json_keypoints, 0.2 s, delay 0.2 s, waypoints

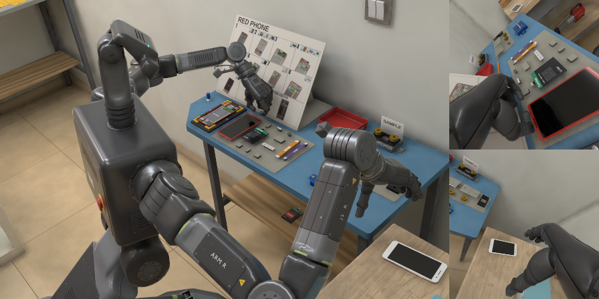R 430 -425 247, 0 0 -100, 100 0 0, 96, tips 15 -12 123, 21 106 124, 4 106 125, -13 107 122, -28 104 102. L 536 299 33, 0 -1 -100, -23 97 -1, 13, tips 17 -27 106, 18 -65 107, 7 -43 74, -10 -40 66, -21 -39 60. Base. Camera -128 -988 993, 30 74 -60, 88 -45 -12
{"right": {"points": [430.4, -425.0, 367.3, 372.1, -424.9, 247.5, 488.1, -424.9, 247.2], "thumb": [14.9, -12.0, 123.1], "index": [21.1, 105.6, 124.2], "middle": [3.9, 106.3, 125.3], "ring": [-12.5, 106.7, 121.6], "little": [-28.2, 104.3, 102.2]}, "left": {"points": [535.7, 299.9, 153.4, 532.1, 314.4, 33.2, 539.5, 282.6, 33.6], "thumb": [17.0, -26.7, 105.7], "index": [17.6, -65.2, 106.6], "middle": [6.6, -43.5, 74.2], "ring": [-9.8, -40.0, 66.2], "little": [-21.4, -39.0, 59.7]}, "base": [0.0, 0.0, 0.000]}

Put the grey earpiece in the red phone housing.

{"right": {"points": [429.9, -424.7, 367.5, 371.7, -424.5, 247.6, 487.7, -424.5, 247.4]}, "left": {"points": [559.0, 225.0, 147.9, 555.9, 237.6, 27.4, 564.1, 204.4, 28.6], "thumb": [17.1, -26.2, 106.0], "index": [17.2, -66.7, 107.5], "middle": [5.6, -43.4, 74.4], "ring": [-9.9, -40.1, 65.0], "little": [-21.4, -39.4, 59.0]}, "base": [0.3, -0.3, -0.001]}
